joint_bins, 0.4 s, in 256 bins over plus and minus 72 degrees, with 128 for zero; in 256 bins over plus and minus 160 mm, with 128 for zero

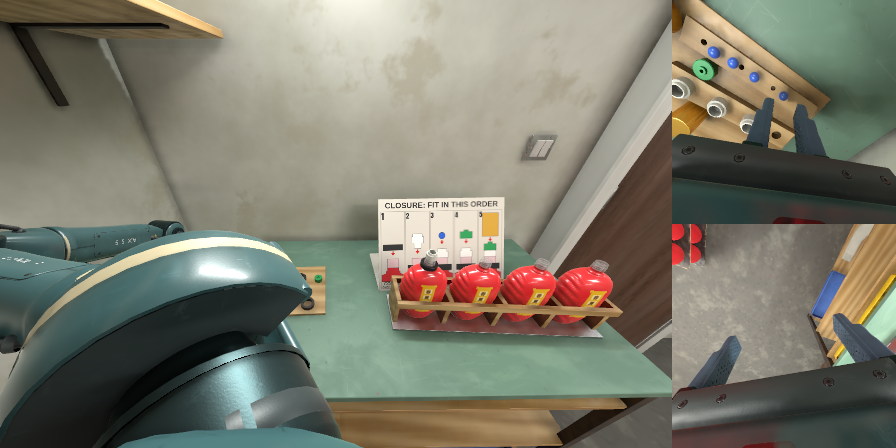R joints -23 125 35 115 -58 83 -140, 377 -299 343, 0 0 -100, 0 100 0, 110. L joints 85 139 -115 91 -86 62 -148, -12 660 75, 0 0 -100, -99 16 0, 25. Torso joints 438. Base. Head 56 32. Camera 79 74 587, 47 70 -54, 83 -56 0

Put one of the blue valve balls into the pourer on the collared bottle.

128 128 128 128 128 128 128 255 133 124 117 123 127 121 128 58 128 128 128 128 128 128
